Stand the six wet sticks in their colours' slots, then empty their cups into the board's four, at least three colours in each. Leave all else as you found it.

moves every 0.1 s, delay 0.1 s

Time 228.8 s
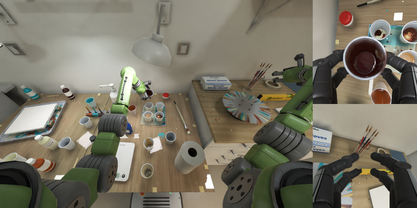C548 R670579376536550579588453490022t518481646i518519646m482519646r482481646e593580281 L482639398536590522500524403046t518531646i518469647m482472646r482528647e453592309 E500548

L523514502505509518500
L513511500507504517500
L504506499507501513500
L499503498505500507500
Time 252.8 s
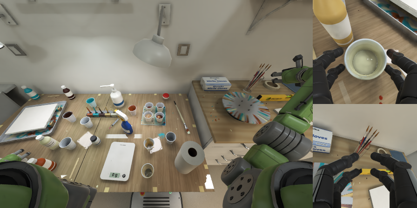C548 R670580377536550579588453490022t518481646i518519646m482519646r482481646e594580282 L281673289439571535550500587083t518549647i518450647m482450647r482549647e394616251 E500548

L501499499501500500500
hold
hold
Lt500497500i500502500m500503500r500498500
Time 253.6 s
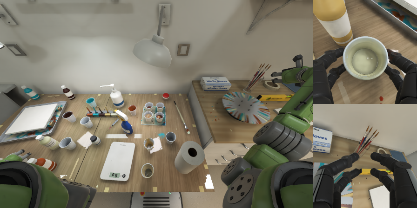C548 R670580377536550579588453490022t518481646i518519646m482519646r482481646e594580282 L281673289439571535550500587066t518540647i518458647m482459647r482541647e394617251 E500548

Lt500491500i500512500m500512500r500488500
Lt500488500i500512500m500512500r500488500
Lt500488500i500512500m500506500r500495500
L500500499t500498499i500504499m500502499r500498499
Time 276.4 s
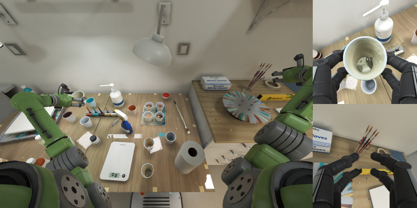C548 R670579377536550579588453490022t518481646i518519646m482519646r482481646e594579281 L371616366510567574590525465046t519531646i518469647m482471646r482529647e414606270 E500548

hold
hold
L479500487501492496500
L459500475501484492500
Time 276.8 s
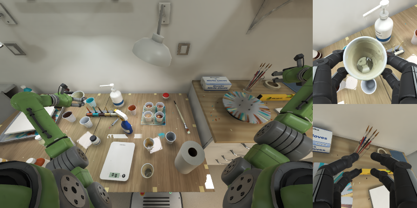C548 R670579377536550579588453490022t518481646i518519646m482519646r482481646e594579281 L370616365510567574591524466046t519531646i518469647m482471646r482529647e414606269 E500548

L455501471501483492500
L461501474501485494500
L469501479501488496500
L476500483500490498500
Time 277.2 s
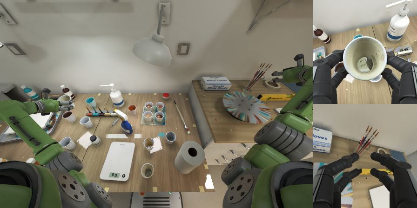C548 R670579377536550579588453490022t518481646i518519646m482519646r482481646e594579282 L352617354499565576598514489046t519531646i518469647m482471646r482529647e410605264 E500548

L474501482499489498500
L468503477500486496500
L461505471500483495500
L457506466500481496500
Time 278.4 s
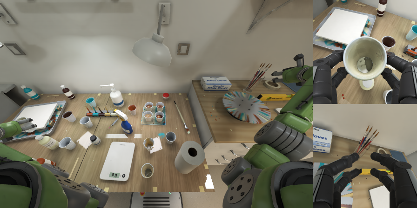C548 R670579377536550579588453490022t518481646i518519646m482519646r482481646e594579282 L307628318460569561584500554046t519531646i518469647m482471646r482529647e401607255 E500548

L467531465499483499500
L470535466499483499500
L471536466500483500500
L473537467500484500500
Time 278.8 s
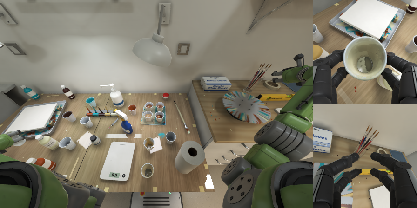C548 R670579377536550579588453490022t518481646i518519646m482519646r482481646e594579282 L291644301447570547566499576046t519531646i518469647m482471646r482529647e398610252 E500548

L474538469499485500500
L477539474499487500500
L485540482500491500500
L494538491
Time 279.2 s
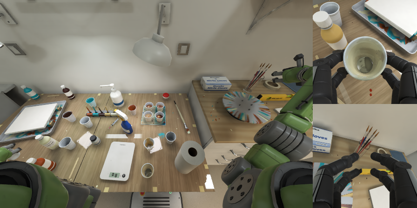C548 R670579377536550579588453490022t518481646i518519646m482519646r482481646e594579282 L282661290440571537551499586046t519531646i518469647m482471646r482529647e394613251 E500548

L500530498
L501520500
L501515500
L501512500
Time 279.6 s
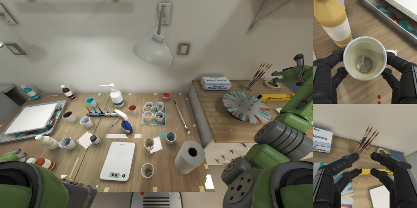C548 R670579377536550579588453490022t518481646i518519646m482519646r482481646e594579282 L281671289440571536550499587046t519531646i518469647m482471646r482529647e394616251 E500548

L500506500
L500502499
hold
hold
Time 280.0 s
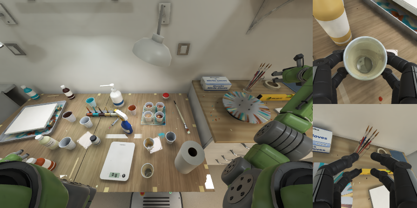C548 R670579377536550579588453490022t518481646i518519646m482519646r482481646e594579282 L281673289439571536550499587046t519531646i518469646m482472646r482529646e393616251 E500548

hold
hold
hold
Lm500506499
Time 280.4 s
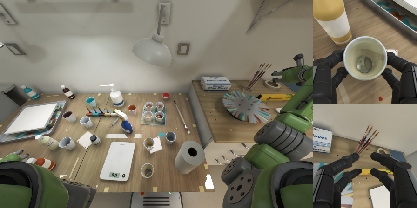C548 R670579377536550579588453490022t518481646i518519646m482519646r482481646e594579282 L281673289439571536550499587046t519531646i518469646m482472646r482529646e393616251 E500548

Lt500498500i500503500m500503500r500497500
Lt500501500i500499500m500499500r500501500
hold
Lt500502500i500498500m500498500r500502500
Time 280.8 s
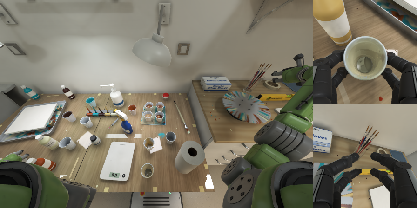C548 R670579377536550579588453490022t518481646i518519646m482519646r482481646e594579282 L281673289439571536550499587048t519532647i518469647m482471647r482529647e393616251 E500548

Lt500502500i500498500m500497500r500503500
Lt500504500i500496500m500496500r500504500
Lt500509500i500491500m500489500r500511500
Lt500513500i500486500m500485500r500515500
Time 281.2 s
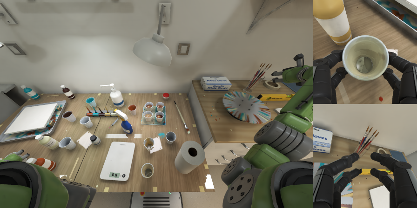C548 R670579377536550579588453490022t518481646i518519646m482519646r482481646e594579282 L281673289439571536550499587057t519537646i518464647m482466647r482534647e393616251 E500548

Lt500513500i500486500m500484500r500516500
Li500490500
hold
hold
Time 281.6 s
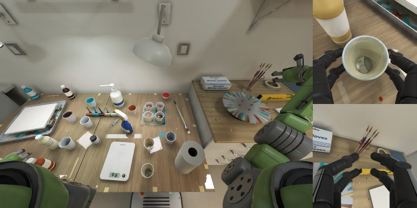C548 R670579377536550579588453490022t518481646i518519646m482519646r482481646e594579282 L281673289439571536550499587082t519549647i518452647m482452647r482549647e393616251 E500548

hold
hold
hold
L500487499t500502500i500497500m500497500r500502500
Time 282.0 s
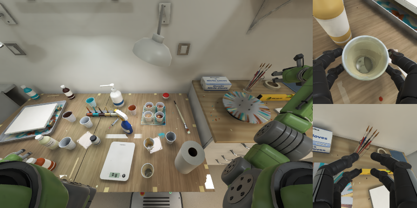C548 R670579377536550579588453490022t518481646i518519646m482519646r482481646e594579282 L281673289439571536550499587083t519550646i518451647m482451647r482550647e393616251 E500548

L501472499499499501500
L502459500499500501500i500498500r500502500
L505452503499502500500
L514449512500507500500
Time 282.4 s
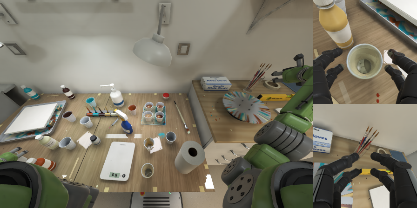C548 R670579377536550579588453490022t518481646i518519646m482519646r482481646e594579282 L282660290439571535550500586087t519552647i518448647m482448647r482551647e396612251 E500548

L524450521500513500500
L530453526500516500500
L532455529500517499500
L534464531500518499500
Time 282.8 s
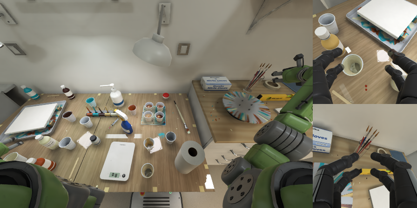C548 R670579377536550579588453490022t518481646i518519646m482519646r482481646e594579282 L294637301447571547567501574087t519552647i518448647m482448647r482552647e400608252 E500548

L535473531500519499500
L536481533501520499500
L536486533501520499500
L533492530500518499500
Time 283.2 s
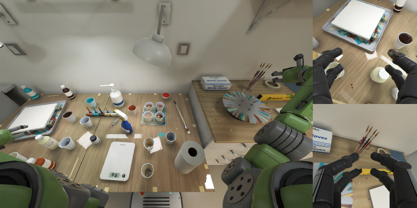C548 R670579377536550579588453490022t518481646i518519646m482519646r482481646e594579282 L308628314460571558583501556087t519552647i518448647m482448647r482552647e403605254 E500548

L529495526500516499500
L525498523501514499500
L523499521501513500500
L529500526500516500500
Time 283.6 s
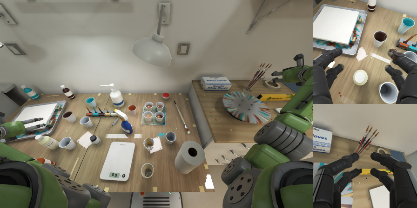C548 R670579377536550579588453490022t518481646i518519646m482519646r482481646e594579282 L320627325475571566593501536087t519552647i518448647m482448647r482552647e405605256 E500548

L537500533500520499500
L541501539500522499500
L542502539500522499500
L537503534501520500500
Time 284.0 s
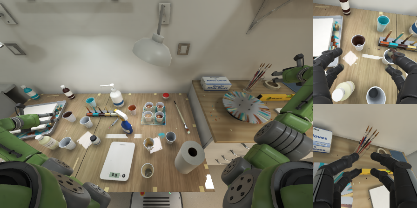C548 R670579377536550579588453490022t518481646i518519646m482519646r482481646e594579282 L337627340494571570600501507087t519552647i518448647m482448647r482552647e405603262 E500548

L530504527501516500500
L524504522500513499500
L522505520500512499500
L527508525500515500500
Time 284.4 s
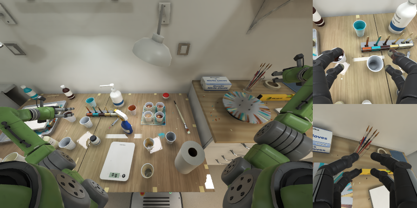C548 R670579377536550579588453490022t518481646i518519646m482519646r482481646e594579282 L350629352511571569599500484087t519552647i518448647m482448647r482552647e405602267 E500548

L534511531500518500500
L535513533500518500500
L531513529501516499500
L522510520501512499500
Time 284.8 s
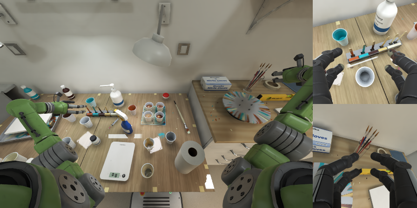C548 R670579377536550579588453490022t518481646i518519646m482519646r482481646e594579281 L365634365528571564592500460087t519552647i518448647m482448647r482552647e404600276 E500548

L514506512500508500500
L507502505500504500500
hold
hold
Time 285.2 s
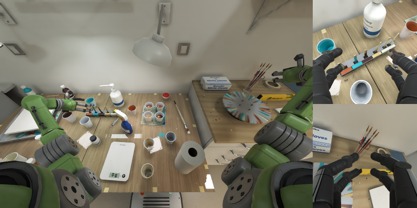C548 R670579376536550579588453490022t518481646i518519646m482519646r482481646e594579281 L370637370535571561587500450087t519552647i518448647m482448647r482552647e404600279 E500548

hold
B501500500
B507505500
B517514500
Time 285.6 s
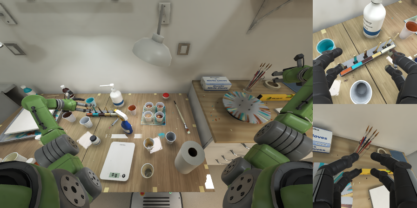C548 R670579377536550579588453490022t518481646i518519646m482519646r482481646e593579282 L370636371535571561587500451087t519552647i518448647m482448647r482552647e403600280 E500548

B528524500
B537531500
B543536500
B545537500
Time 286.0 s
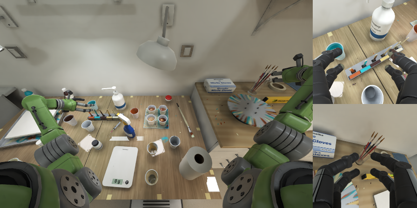C548 R669579377536550579588453490022t518481646i518519646m482519646r482481646e590579285 L369636371535571561587500451087t519552647i518448647m482448647r482552647e400600283 E500548

B542534500
B535529500
B525521500
B513511500
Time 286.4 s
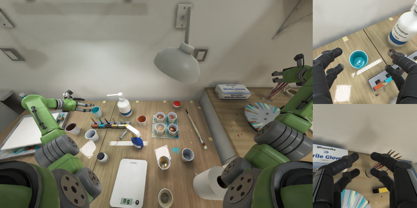C549 R670579376536550578588453490022t518481646i518519646m482519646r482481646e595579279 L371637369535571561587499451087t519552647i518448647m482448647r482552647e405600277 E500548

hold
hold
hold
hold
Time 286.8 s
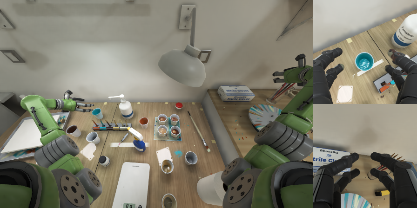C548 R670579376536550579588453490022t518481646i518519646m482519646r482481646e594579281 L370636370535571561587500451087t519552647i518448647m482448647r482552647e404600279 E500548

hold
hold
hold
hold
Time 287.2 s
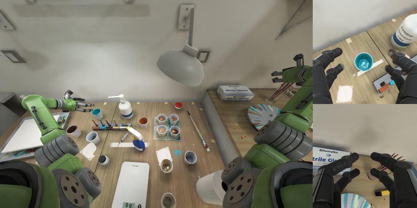C548 R670579377536550579588453490022t518481646i518519646m482519646r482481646e594579281 L370637370535571561587499451087t519552647i518448647m482448647r482552647e404600278 E500548

hold
hold
L500516499e500501500
L499532500
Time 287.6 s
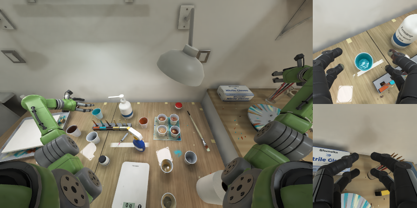C548 R670579377536550579588453490022t518481646i518519646m482519646r482481646e593579282 L370639370535571561587500451087t519552647i518448647m482448647r482552647e404600279 E500548

L499535499501500500500
L499528498
L500515498
hold
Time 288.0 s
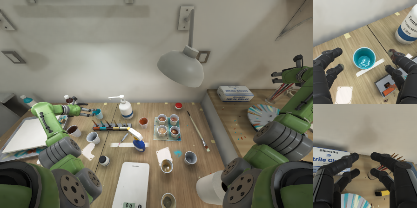C548 R670580376536550579588453490022t518481646i518519646m482519646r482481646e594579281 L370652370535571561587500451087t519552647i518448647m482448647r482552647e404605278 E500548

L500499499
hold
L500501500t500498500i500502500m500502500r500498500
L502511505t500495500i500505500m500505500r500495500
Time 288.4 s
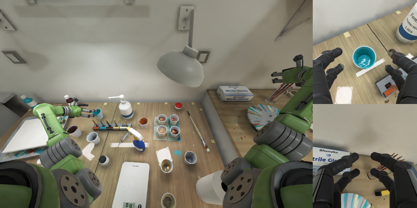C548 R670580377536550579588453490022t518481646i518519646m482519646r482481646e594579281 L370652370535571562587500451087t519552647i518448647m482448647r482552647e404605278 E500548

L504521510t500498500i500501500m500502500r500498500
L505526510500501500500t500497500i500503500m500504500r500496500
L505527508t500501500i500499500m500499500r500501500
L503527505
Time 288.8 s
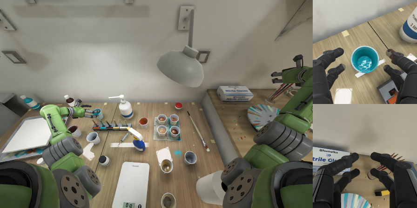C548 R670580377536550579588453490022t518481646i518519646m482519646r482481646e594579281 L372661374536571561586500450081t519548647i518451647m482452647r482548647e403607282 E500548

L502525503m500499500
L502521501
L501517501
L501510500
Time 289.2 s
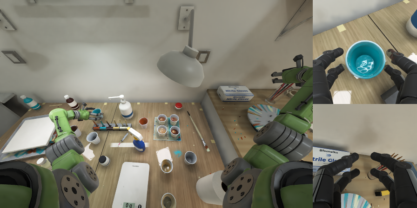C548 R670580376536550579588453490022t518481646i518519646m482519646r482481646e594579281 L373672376536571561586500450083t519549647i518451647m482451647r482549647e402609284 E500548

hold
L500499499
hold
Lt500497500i500502500m500503500r500497500
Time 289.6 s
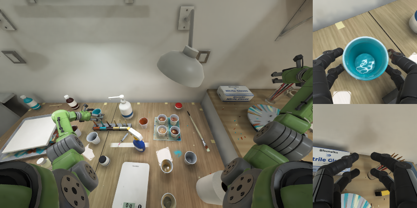C548 R670580376536550579588453490022t518481646i518519646m482519646r482481646e594579281 L373673376535571561587500450083t519549647i518451647m482451647r482549647e402609284 E500548

Lt500491500i500508500m500509500r500492500
Lt500488500i500511500m500512500r500488500
Li500511500m500512500r500488500
Lt500492500i500512500m500512500r500488500
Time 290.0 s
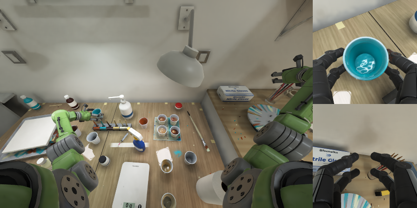C548 R670580376536550579588453490022t518481646i518519646m482519646r482481646e594579281 L373673376535571561587500450063t519538647i518460647m482461647r482539647e402609284 E500548

Lt500490500i500512500m500512500r500488500
Lt500489500i500512500m500512500r500488500
Li500507500m500502500r500497500
Lt500498499i500507498m500504499r500496499
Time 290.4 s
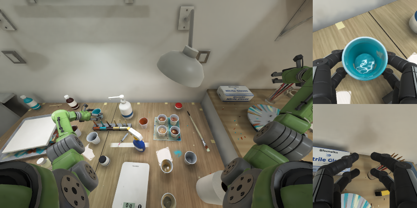C548 R670580376536550579588453490022t518481646i518519646m482519646r482481646e594579281 L373673376535571561587500450048t519531647i518467648m482469647r482530647e402609284 E500548

Lt500498499i500509497m500506498r500495498
Lm500507498
Lt500497499i500507499m500505499
Li500506499
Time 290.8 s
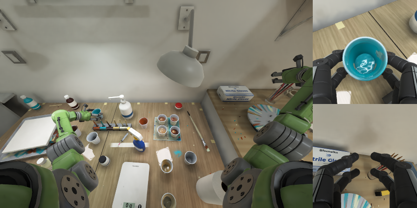C548 R670580376536550579588453490022t518481646i518519646m482519646r482481646e594579281 L373673376535571561587500450047t519532647i518469646m482471646r482530646e402610284 E500548

hold
hold
L500487498
L500474498
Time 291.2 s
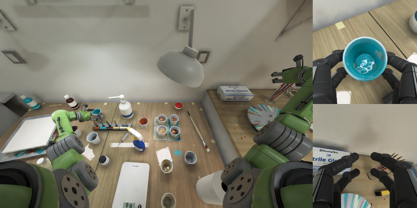C548 R670580376536550579588453490022t518481646i518519646m482519646r482481646e594579281 L373671376535571561587500450047t519532646i518469647m482471646r482530646e403609283 E500548

L501462499
L504455500
L508449502
L511446504
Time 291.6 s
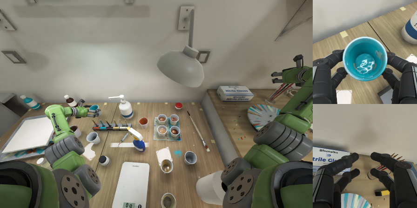C548 R670580376536550579588453490022t518481646i518519646m482519646r482481646e594579281 L374653376535571561587500450047t519532646i518469647m482471646r482530646e405605282 E500548

L513444505500500499500
L514444506
L515444506
L516445506
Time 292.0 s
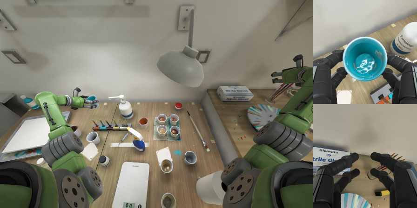C548 R670580376536550579588453490022t518481646i518519646m482519646r482481646e594579281 L380632379535571561587500451047t519532646i518469647m482471646r482530646e408596283 E500548

L522451509
L529458512
L531469513
L529480513
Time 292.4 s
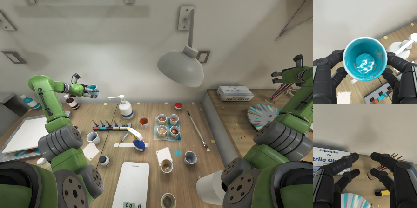C548 R670580376536550579588453490022t518481646i518519646m482519646r482481646e594579281 L390612384535571561587500451047t519532646i518469647m482471646r482530646e413588285 E500548

L524489510
L519494508501500500500
L522498509
L527499511
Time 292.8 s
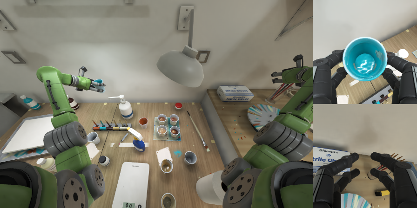C548 R670580376536550579588453490022t518481646i518519646m482519646r482481646e593579281 L400608388535571562587500451047t519532646i518469647m482471646r482530646e417588287 E500548

Re500499501 L533500514e514506509
L535501515
L530501513
L523500509
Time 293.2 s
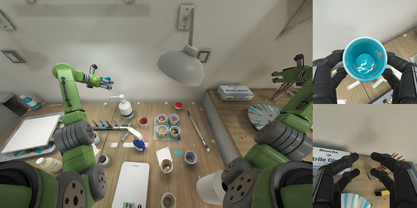C548 R670579376536550579588453490022t518481646i518519646m482519646r482481646e593578281 L415608395535571562587500450047t519532646i518469647m482471646r482530646e423589290 E500548

L521500508
L522498509
L525493511
L527490511
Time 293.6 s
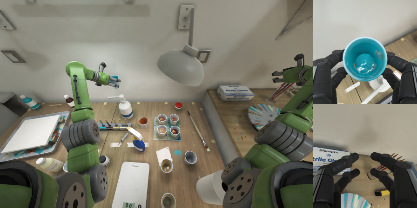C548 R670579376536550579588453490022t518481646i518519646m482519646r482481646e593578281 L426607400535571562587500450047t519532646i518469647m482471646r482530646e427588292 E500548

L522490509
L515493506
L507495502
hold
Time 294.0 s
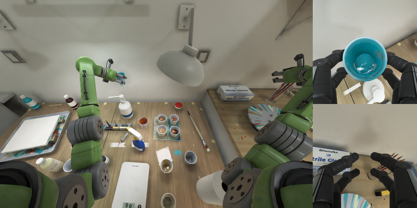C548 R670579376536550579588453490022t518481646i518519646m482519646r482481646e593578281 L433604404535571562587500450047t519532646i518469647m482471646r482530646e430586295 E500548

hold
hold
hold
hold
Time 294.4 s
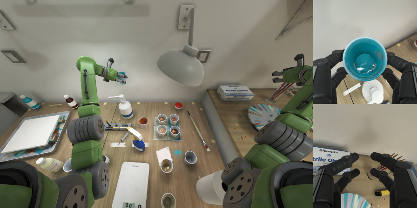C548 R670579376536550579588453490022t518481646i518519646m482519646r482481646e593578281 L433604404535570562587500450047t519532646i518469647m482471646r482530646e430586295 E500548

hold
L498499499
hold
hold
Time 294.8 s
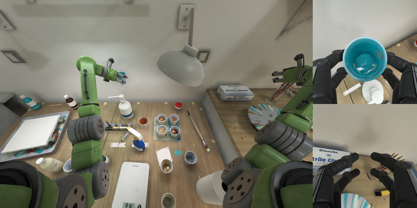C548 R670579376536550579588453490022t518481646i518519646m482519646r482481646e593578281 L433604404535570562587500450047t519532646i518469647m482471646r482530646e430586295 E500548

hold
R499497499e500498501 L499497498e500498501
R499491499e500492501 L499492498e500492501
R499483499e500486501 L499484499e500486502
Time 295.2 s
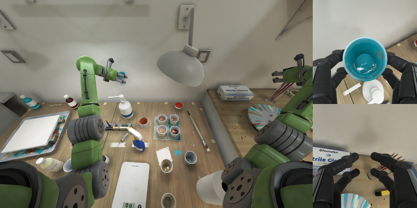C548 R670579376536550579588453490022t518481646i518519646m482519646r482481646e593578281 L433604403535570562587500450047t519532646i518469647m482471646r482530646e430586294 E500548

R498479498e501483502 L499480499e499483503
R498481498e501484502 L499482498e500484502
R499483499e500485502 L499484498e500484502
R499485499e500485501 L499484499e500485502
